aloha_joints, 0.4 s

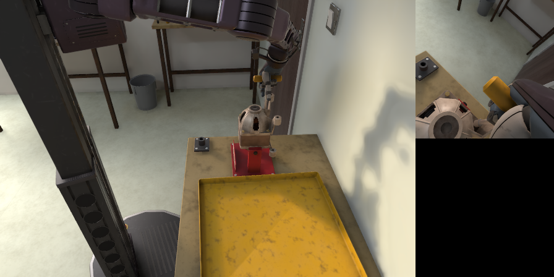R joints 79 26 -111 69 106 -52 -36, 510 -98 267, -21 -31 -93, 23 91 -36, 56, tips 11 -11 103, 18 35 55, 4 80 105, -7 30 52, -16 27 51. Torso joints 901. Base. Camera 53 -822 767, 26 74 -62, 93 -36 -4
[1.377, 0.462, -1.934, 1.212, 1.850, -0.915, -0.633, 0.69, 0.011, -0.011, 0.103, 0.018, 0.035, 0.055, 0.004, 0.080, 0.105, -0.007, 0.030, 0.052, -0.016, 0.027, 0.051, 0.901, 0.000, 0.000, 0.000]

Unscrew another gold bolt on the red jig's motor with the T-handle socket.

[1.346, 0.277, -1.898, 0.884, 1.940, -1.267, -1.691, 0.70, 0.011, -0.010, 0.103, 0.018, 0.037, 0.052, 0.004, 0.080, 0.105, -0.007, 0.033, 0.049, -0.015, 0.027, 0.050, 0.901, 0.000, 0.000, 0.000]
